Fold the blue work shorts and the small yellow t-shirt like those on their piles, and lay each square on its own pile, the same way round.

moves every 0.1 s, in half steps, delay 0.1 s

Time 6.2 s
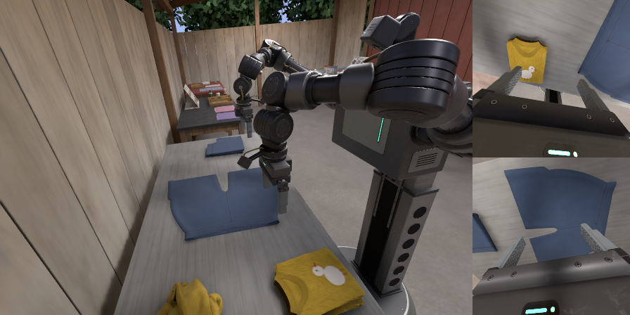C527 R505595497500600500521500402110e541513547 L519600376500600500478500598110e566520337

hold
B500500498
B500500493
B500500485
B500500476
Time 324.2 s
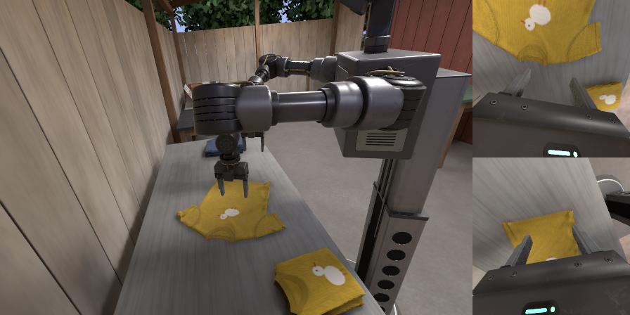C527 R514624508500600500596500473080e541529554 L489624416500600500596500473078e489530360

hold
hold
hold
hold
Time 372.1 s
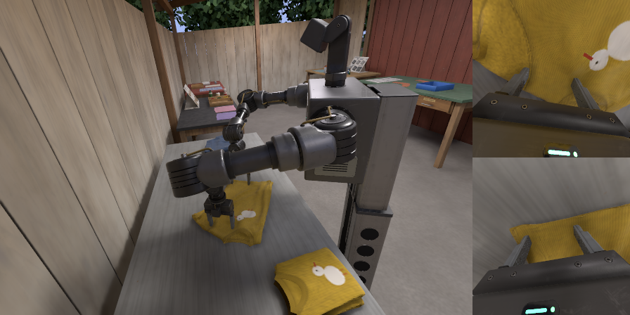C527 R492671504500600500597500475084e511570552 L471670426500600500597500474084e464573372

R507504498 L505504497499500502496
R507506498 L507504498499500502492
R507506498500500500490 L507506498
R509504499500500500490 L505506497500500500497
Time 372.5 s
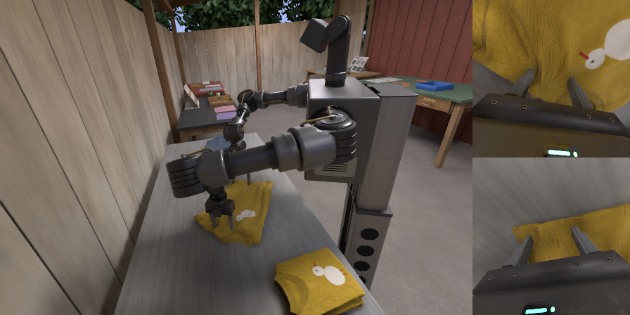C527 R493671504500600500597500474074e511571553 L472670426500600500597500474066e464574372

R509506499 L507506498
R506506500500500500492 L507504498500500500494
R507504498 L508504496
R506506500500500500496 L505506497499500502495
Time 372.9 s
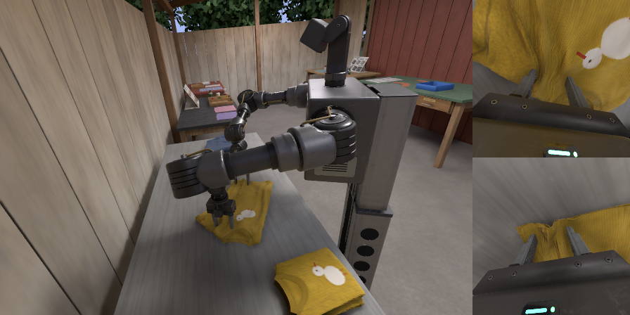C527 R494671503500600500597500474057e512571553 L474670425501600500597500474057e464574372

R509506499 L505506497
R509506499500500500495 L505506497500500500495
R509504499 L508504496
R506506500501500498495 L505506497500500500495
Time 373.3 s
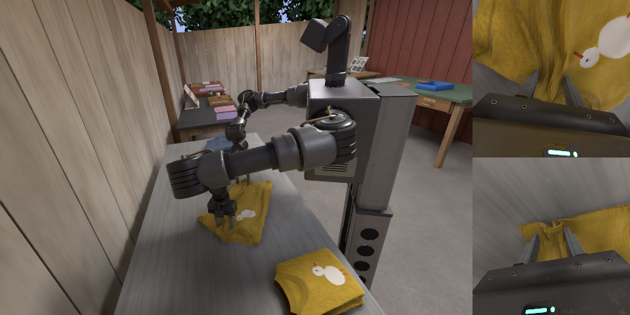C527 R496670503499600500597501474047e512571553 L475670425500600500597500474047e464574372

R507506498 L507506498
R507506498500500500495 L505504497499498502495
R509506499 L507504498
R509506499500500500495 L505506497498500499495
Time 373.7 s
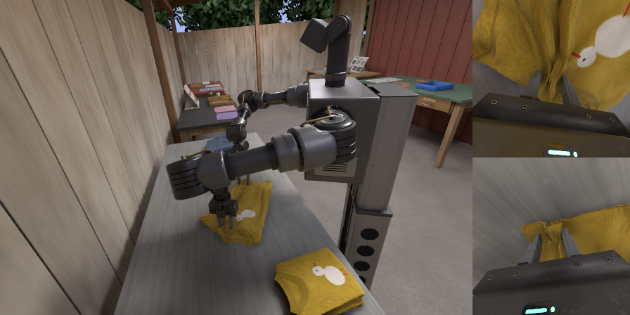C527 R497671503500600500597500474038e512571553 L476670425500600500597500474038e464574372

R509506499 L507506498
R506506500501500498495 L505504497500500500495
R509506499 L508504496
R507506498500500500494 L506506495499500502495
